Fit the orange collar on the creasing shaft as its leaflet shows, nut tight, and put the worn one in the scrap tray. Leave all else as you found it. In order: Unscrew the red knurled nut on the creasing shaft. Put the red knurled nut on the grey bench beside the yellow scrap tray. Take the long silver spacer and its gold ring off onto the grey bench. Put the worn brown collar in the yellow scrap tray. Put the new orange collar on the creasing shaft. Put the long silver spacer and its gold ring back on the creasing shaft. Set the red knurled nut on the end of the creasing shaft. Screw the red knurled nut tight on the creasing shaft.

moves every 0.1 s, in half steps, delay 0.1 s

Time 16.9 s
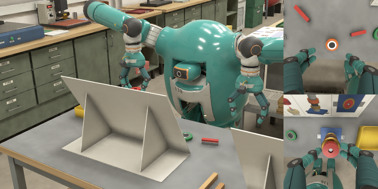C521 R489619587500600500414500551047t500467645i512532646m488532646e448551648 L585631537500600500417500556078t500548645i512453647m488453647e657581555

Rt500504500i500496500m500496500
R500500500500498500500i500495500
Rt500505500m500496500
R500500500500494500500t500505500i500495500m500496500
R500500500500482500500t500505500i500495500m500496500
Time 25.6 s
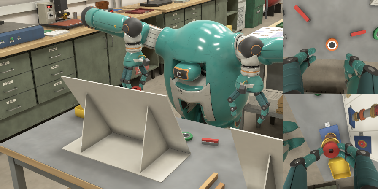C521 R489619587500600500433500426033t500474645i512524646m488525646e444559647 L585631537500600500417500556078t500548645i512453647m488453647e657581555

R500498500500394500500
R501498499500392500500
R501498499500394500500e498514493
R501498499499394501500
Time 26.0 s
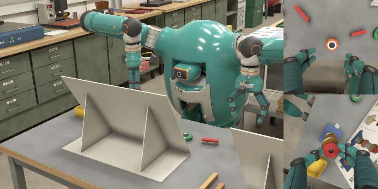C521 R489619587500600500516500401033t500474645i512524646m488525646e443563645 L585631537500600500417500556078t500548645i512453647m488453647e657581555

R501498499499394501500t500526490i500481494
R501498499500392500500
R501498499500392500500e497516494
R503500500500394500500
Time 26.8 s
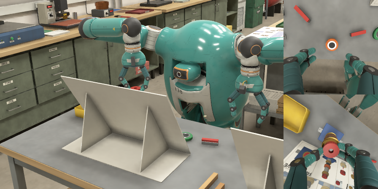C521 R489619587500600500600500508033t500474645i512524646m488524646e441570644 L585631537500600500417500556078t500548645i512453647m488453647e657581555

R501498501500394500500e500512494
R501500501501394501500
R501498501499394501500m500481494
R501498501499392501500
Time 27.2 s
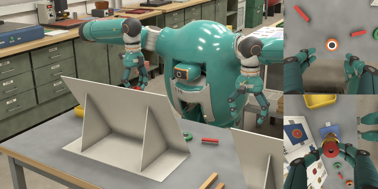C521 R489619587500600500564500577033t500474645i512524646m488524646e441573643 L585631537500600500417500556078t500548645i512453647m488453647e657581555

R501500501500394500500e500508497
R501500501501394501500
R501498501499392501500
R500498503499402501500
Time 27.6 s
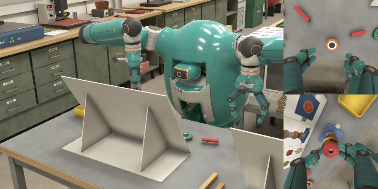C521 R489619587500600500479500598033t500474645i512524646m488525646e441577641 L585631537500600500417500556078t500548645i512453647m488453647e657581555

R500500503500440500500
R501500501500476500500
hold
hold
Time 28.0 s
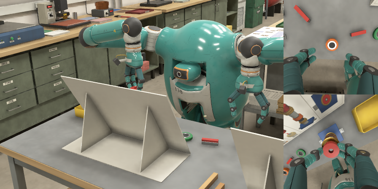C521 R489619587500600500453500588033t500474645i512524646m488524646e441579641 L585631537500600500417500556078t500548645i512453647m488453647e657581555

R499500501500504500500t500519494i500486496m500486496
R499500501500510500500t500507498i500495499m500495499
R499500501500536500500t500499500i500501500m500501500
R500500500500564500500t500498500i500502500m500502500e499484507
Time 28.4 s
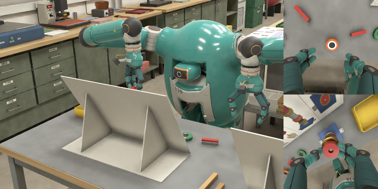C521 R489619587500600500464500593036t500472645i512525646m488525646e441578641 L585631537500600500417500556078t500548645i512453647m488453647e657581555

R500500500500588500500t500498500i500504500m500503500
R500498500500604500500t500497500i500504500m500504500
R500500500500612497500t500495500i500506500m500505500
R500500500499612499500i500504500
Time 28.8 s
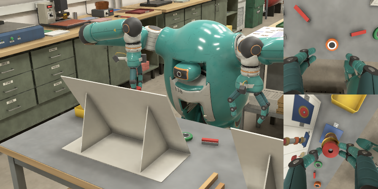C521 R489619587500600500526500597042t500469645i512529646m488529646e441576642 L585631537500600500417500556078t500548645i512453647m488453647e657581555

R500500500500610500500t500498500e500478508
R500500500501610499500
R500498500501612499500
R500500500501612499500
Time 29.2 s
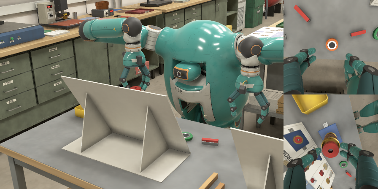C521 R489619587500600500589500546048t500467645i512532646m488531646e441572643 L585631537500600500417500556078t500548645i512453647m488453647e657581555

R500500500500610500500e503480506
R500500500500612500500
R500500500500612500500
R500500500500610500500e503482506
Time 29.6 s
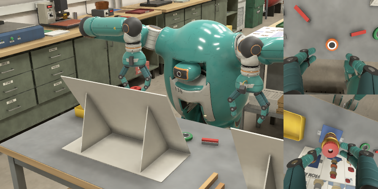C521 R489619587500600500594500465048t500467645i512532646m488531646e442568644 L585631537500600500417500556078t500548645i512453647m488453647e657581555

R500498500499612499500
R500500500500610497500
R500502500501612499500e504482504
R500500500500610500500
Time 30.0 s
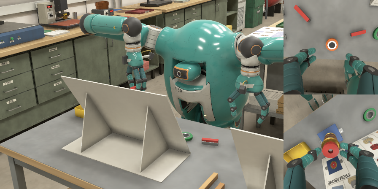C521 R489619587500600500537500407048t500467645i512532646m488531646e442565645 L585631537500600500417500556078t500548645i512453647m488453647e657581555

R500498500500610500500
R500498500499612499500e506476508
R499500501499612499500
R500500500501612499500
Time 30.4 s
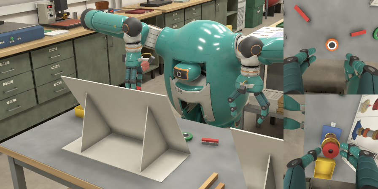C521 R489619587500600499457499410048t500467645i512532646m488531646e444561646 L585631537500600500417500556078t500548645i512453647m488453647e657581555

R500502500501612499500
R500500500500610500500e507478504
R500498500500612500500
R501498499499612499500e510476507
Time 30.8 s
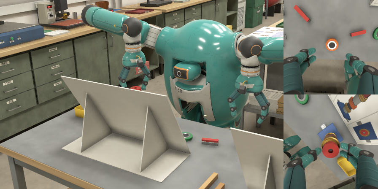C521 R489619587500600500404500472048t500467645i512532646m488531646e445557647 L585631537500600500417500556078t500548645i512453647m488453647e657581555

R500504500500612500500
R500498500500604500500
R500496500500564500500
R500500500500524500500
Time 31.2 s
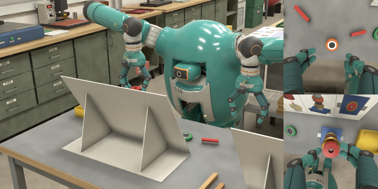C521 R489619587500600500413500549048t500467645i512532646m488531646e447552648 L585631537500600500417500556078t500548645i512453647m488453647e657581555

hold
hold
R500500500500498500500t500504500i500496500m500496500
hold
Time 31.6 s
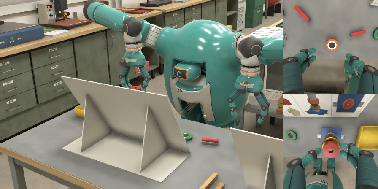C521 R489619587500600500414500551048t500467645i512532646m488531646e447552648 L585631537500600500417500556078t500548645i512453647m488453647e657581555

R499500501500498500500t500505500i500496500m500496500e502494504
R500500500500494500500t500505500i500496500m500496500
R500500500500482500500i500496500m500496500
R500500500500464500500t500499500i500496500m500496500
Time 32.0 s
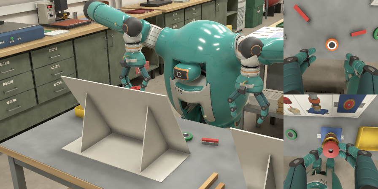C521 R489619587500600500412500547038t500472645i512527646m488526646e448551648 L585631537500600500417500556078t500548645i512453647m488453647e657581555

R499500501500436500500t500511497i500492498m500493498
R500500500500408500500t500524491i500484495m500484495
R500500500500396500500t500533486i500478492m500478492e494516495
R500498500500394500500t500530487
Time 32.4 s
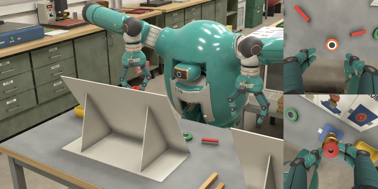C521 R489619587500600500400500495033t500474645i512524646m488524646e446555648 L585631537500600500417500556078t500548645i512453647m488453647e657581555

R499498499500394500500i500478492
R499498499500392500500t500527489i500479493m500479493
R499498499499394501500t500526489i500480493m500480493e494514497
R500498497499394501500t500525490i500480494m500481494
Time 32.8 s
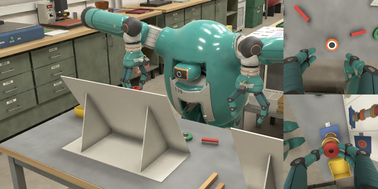C521 R489619587500600500434500425032t500475645i512524646m488524646e444559647 L585631537500600500417500556078t500548645i512453647m488453647e657581555

R501498499500394500500i500481494
R501498499500394500500
R501498499500394500500t500524491e494516497
R501500499500394500500i500482494m500482494
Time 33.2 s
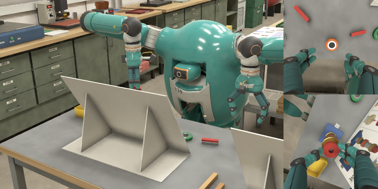C521 R489619587500600500516500401032t500475645i512524646m488524646e443564646 L585631537500600500417500556078t500548645i512453647m488453647e657581555

R501498499500392500500e497516494
R503498500500392500500
R503500500499394501500e498512496
R503500500499394501500
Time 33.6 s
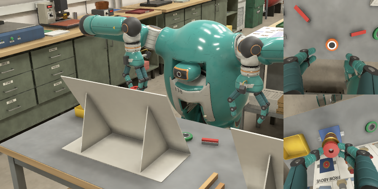C521 R488619587500600500576500435032t500475645i512524646m488524646e442567645 L585631537500600500417500556078t500548645i512453647m488453647e657581555

R503498500500394500500
R503498500500394500500
R503500500500392500500t500523492m500483495e500510494
R504498501501394501500
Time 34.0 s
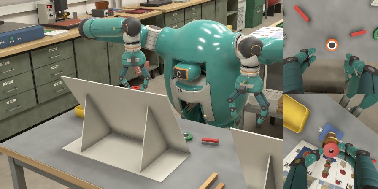C521 R489619587500600500598500518032t500475645i512524646m488524646e441571644 L585631537500600500417500556078t500548645i512453647m488453647e657581555

R503498503500394503500i500483495
R501500501499394501500t500523491
R501500501500392500500i500484495m500484495
R501500501500392500500t500522492e500514494
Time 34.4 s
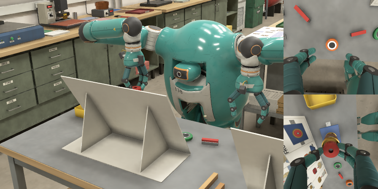C521 R489619587500600500564500577033t500474645i512524646m488524646e441573643 L585631537500600500417500556078t500548645i512453647m488453647e657581555

R501500501500392500500
R501498501500394500500
R501500501499394501500e500510497
R500500503499402501500
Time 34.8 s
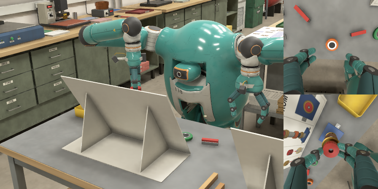C521 R489618587500600500480500598033t500474645i512524646m488524646e441577641 L585631537500600500417500556078t500548645i512453647m488453647e657581555

R500500503500438500500
R500500500500476500500
hold
hold
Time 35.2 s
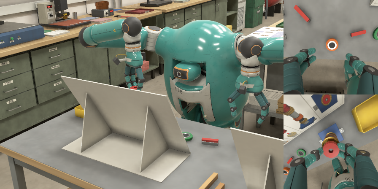C521 R489618587500600500453500588033t500474645i512524646m488524646e441578641 L585631537500600500417500556078t500548645i512453647m488453647e657581555

R500500500500502500500t500516495i500489497m500489497
R500500500500510500500t500506498i500496499m500496499
R500500500500536500500t500499500i500501500m500501500
R499500501500564500500t500498500i500502500m500502500
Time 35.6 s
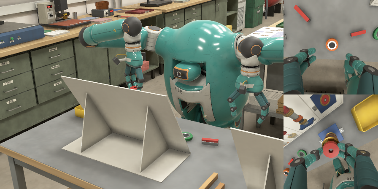C521 R489618587500600500459500591034t500473645i512525646m488524646e441578641 L585631537500600500417500556078t500548645i512453647m488453647e657581555

R500500500501588499500t500497500i500503500m500503500e500484506
R500500500501602499500t500497500i500504500m500504500
R500498500500608500500t500495500i500505500m500505500
R500500500500610500500t500497500m500504500
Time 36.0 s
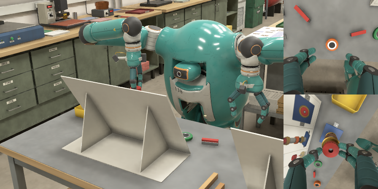C521 R489619587500600500535500594043t500469645i512529646m488529646e441575642 L585631537500600500417500556078t500548645i512453647m488453647e657581555

R500500500500610500500m500503500e500478508
R499500501501612499500
R500498500500610500500
R500500500500610500500
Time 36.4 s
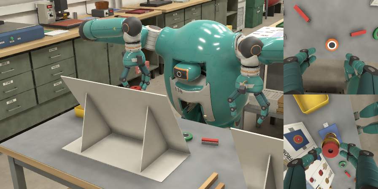C521 R489618587500600500588500547047t500467645i512531646m488531646e441572643 L585631537500600500417500556078t500548645i512453647m488453647e657581555

R500500500499610499500
R500500500499608499500e502482507
R500500500501608499500
R500500500501610499500e502482507
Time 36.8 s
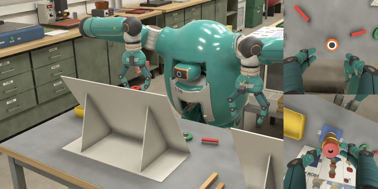C521 R489618587500600500595500469047t500467645i512532646m488532646e442569644 L585631537500600500417500556078t500548645i512453647m488453647e657581555

R500500500501610499500
R500500500500610500500e503478508
R500500500500610500500
R500500500499610499500
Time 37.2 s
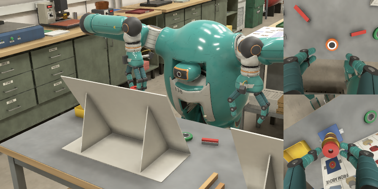C521 R489618587500600500542500409047t500467645i512532646m488532646e443565645 L585631537500600500417500556078t500548645i512453647m488453647e657581555

R500500500499610499500
R500498500500604500500e507478504
R500500500501564499500
hold
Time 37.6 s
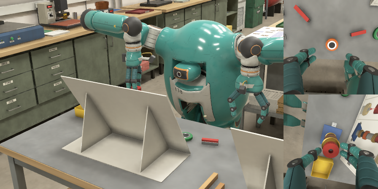C521 R489618587500600500465500406047t500467645i512532646m488532646e444561646 L585631537500600500417500556078t500548645i512453647m488453647e657581555

R500500500500504500500
hold
hold
R500500500500498500500t500504500i500496500m500496500
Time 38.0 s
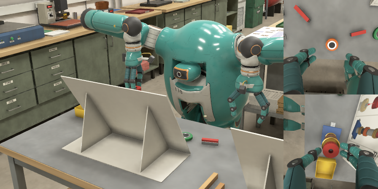C521 R489618587500600500463500407047t500467645i512532646m488532646e444560646 L585631537500600500417500556078t500548645i512453647m488453647e657581555

Rt500507500i500493500m500493500
R500500500500498500500t500508498i500494499m500494499
R500500500500494500500t500502500i500498500m500498500
R500500500500482500500t500499500i500496500m500496500
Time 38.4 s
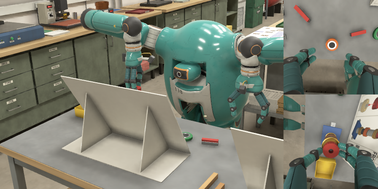C521 R489618587500600500465500406037t500472645i512526646m488526646e444561646 L585631537500600500417500556078t500548645i512453647m488453647e657581555

R500500500500466500500t500509498i500494499m500494499
R500500500500436500500t500522493i500485496m500485496
R500500500500412500500t500533486i500477492m500477492e497510497
R500498500499400501500t500531486
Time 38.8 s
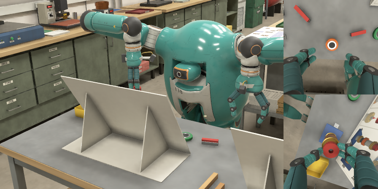C521 R489618587500600500500500400033t500474645i512524646m488525646e443562646 L585631537500600500417500556078t500548645i512453647m488453647e657581555

R501498499499396501500t500532485i500476491m500475491
R501498499500396500500
R501498499500398500500e498516493
R501498499500396500500
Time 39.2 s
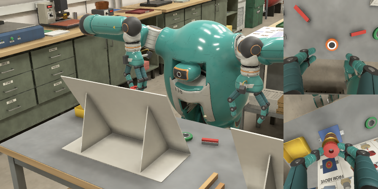C521 R489618587500600500569500428032t500475645i512524646m488524646e442566645 L585631537500600500417500556078t500548645i512453647m488453647e657581555

R503498500499396501500
R503498500499396501500e500512494
R503498500501396501500
R503498500501396501500
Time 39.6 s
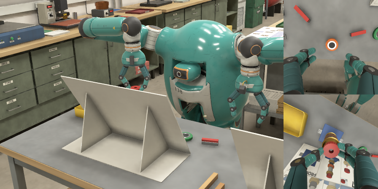C521 R488618587500600500600500506032t500475645i512524646m488524646e442570644 L585631537500600500417500556078t500548645i512453647m488453647e657581555

R503496500500398500500e500512494
R503496500500398500500
R504496501499398501500
R504496501499398501500
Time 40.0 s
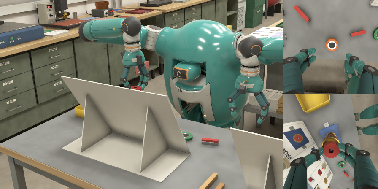C521 R488618587500600500575500567032t500475645i512524646m488524646e441573643 L585631537500600500417500556078t500548645i512453647m488453647e657581555

R504496501500396500500e501510493
R503496503500396500500
R503496503499396501500
R501496501499398501500e500508497
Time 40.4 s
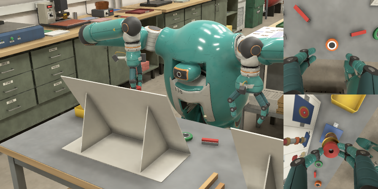C521 R489618587500600500507500600032t500475645i512524646m488524646e441576642 L585631537500600500417500556078t500548645i512453647m488453647e657581555

R501500501500404500500
R501500501500440500500
R501500501500478500500
hold
